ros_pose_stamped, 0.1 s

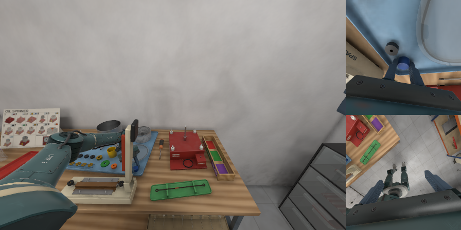R 369 -193 1387, 0 0 -100, 0 -100 0, 110. L 468 456 863, -8 -40 -91, 98 -20 0, 31. Base. Head 25 25. Camera 113 39 1449, 82 38 -42, 42 -91 0
right_pose: {position: {x: 0.3692, y: -0.1928, z: 1.3872}, orientation: {x: -1.000, y: 0.000, z: 0.000, w: 0.000}}
right_gripper: {position: 0.1100}
left_pose: {position: {x: 0.4683, y: 0.4556, z: 0.8635}, orientation: {x: 0.758, y: 0.618, z: -0.159, w: 0.132}}
left_gripper: {position: 0.0307}
base: {forward: 0.0000, left: 0.0000, turn_left: 0.000}
head: {pan: 0.435, tilt: 0.438}

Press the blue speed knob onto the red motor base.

right_pose: {position: {x: 0.3693, y: -0.1928, z: 1.3872}, orientation: {x: -1.000, y: 0.000, z: 0.000, w: 0.000}}
left_pose: {position: {x: 0.4683, y: 0.4555, z: 0.8665}, orientation: {x: 0.758, y: 0.619, z: -0.159, w: 0.131}}
left_gripper: {position: 0.0000}
base: {forward: 0.0003, left: -0.0002, turn_left: 0.000}
head: {pan: 0.433, tilt: 0.438}
